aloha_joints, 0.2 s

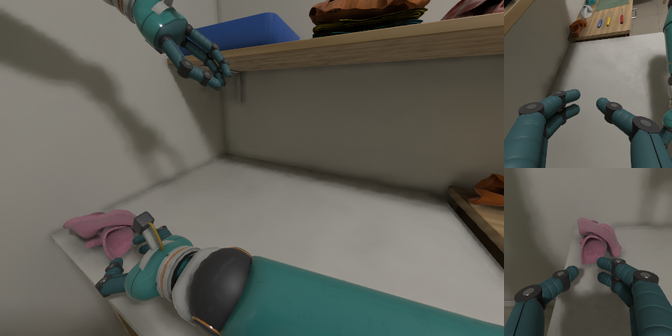R joints 57 2 -83 77 35 -11 102, 289 328 810, 5 93 -36, 100 -4 3, 25, tips 0 -22 146, 12 20 146, -12 20 147. L joints 121 95 -118 107 147 -40 6, 487 255 1100, 37 -64 -67, -92 -15 -36, 22, tips 0 20 146, 12 -19 146, -12 -19 147. Torso joints 484. Base. Head 26 24. Camera 191 40 1075, 82 40 -41, 43 -90 0
[2.113, 1.650, -2.054, 1.868, 2.569, -0.694, 0.109, 0.17, 0.000, 0.020, 0.146, 0.012, -0.019, 0.146, -0.012, -0.019, 0.147, 0.999, 0.034, -1.446, 1.349, 0.608, -0.195, 1.779, 0.20, 0.000, -0.022, 0.146, 0.012, 0.020, 0.146, -0.012, 0.020, 0.147, 0.484, 0.000, 0.000, 0.000, 0.450, 0.421]

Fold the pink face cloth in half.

[2.113, 1.651, -2.053, 1.868, 2.568, -0.694, 0.109, 0.17, 0.000, 0.020, 0.146, 0.012, -0.019, 0.147, -0.012, -0.019, 0.147, 0.939, -0.008, -1.395, 1.351, 0.483, -0.287, 1.768, 0.20, 0.000, -0.021, 0.146, 0.012, 0.021, 0.146, -0.012, 0.020, 0.147, 0.484, 0.000, 0.000, 0.000, 0.450, 0.421]
